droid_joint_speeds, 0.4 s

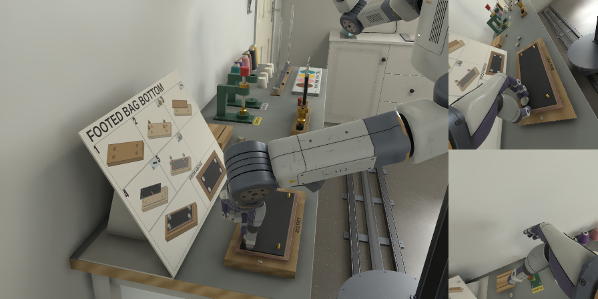R joints 39 64 4 116 -113 84 -91, 544 -361 459, 49 66 -57, 75 -65 -11, 96, tips 15 -12 123, 21 106 124, 4 106 125, -13 107 122, -28 104 102. L joints 60 54 -72 51 118 -77 -99, 558 424 42, -1 1 -100, -8 100 1, 22, tips 14 -29 124, 23 -65 125, 6 -66 125, -10 -43 56, -22 -42 51. Torso joints 782. Base. Camera 576 1036 515, 5 -90 -43, -100 -6 2

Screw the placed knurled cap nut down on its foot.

[0.02, 0.00, -0.02, 0.00, 0.00, 0.00, 0.01, 0.00, 0.000, 0.000, 0.000, 0.000, 0.000, 0.000, 0.000, 0.000, 0.000, 0.000, 0.000, 0.000, 0.000, 0.000, 0.000, -0.06, 0.54, -0.33, 0.98, -0.30, 1.44, 1.91, 0.77, 0.000, 0.000, 0.000, 0.000, 0.000, 0.000, 0.000, -0.003, 0.000, 0.000, 0.000, 0.000, 0.000, 0.000, 0.000, -0.001, 0.000, 0.000, 0.000]
